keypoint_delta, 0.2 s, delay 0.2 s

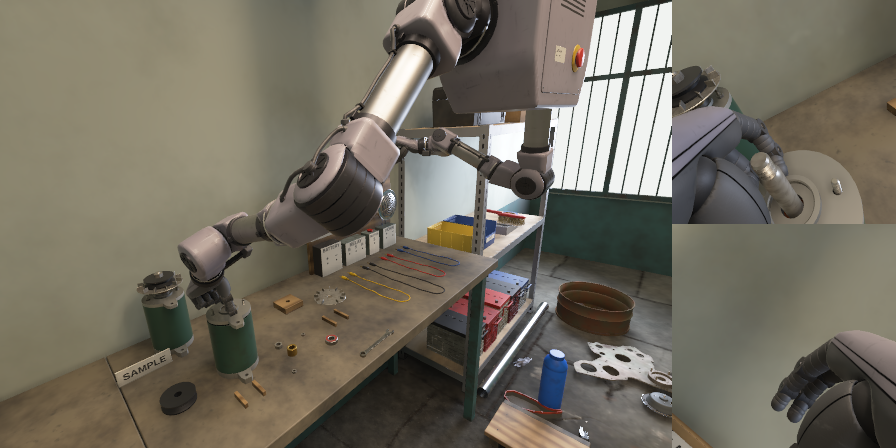R 181 128 1268, -67 65 35, -57 -76 30, 36, tips 15 22 124, 23 73 126, 5 73 125, -11 40 66, -27 38 59. L -281 399 677, 20 97 13, 69 -4 -73, 24, tips 15 -20 109, 23 -74 110, 5 -45 63, -12 -43 56, -28 -40 50. Base. Camera 556, -2 29 96, 100 6 0

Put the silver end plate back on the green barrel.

R500500500502503499497496501t500500500i500500500r500500499l500500500 L500505500503500498497500504t500501500i500499500r500500500l500500500 B500500500
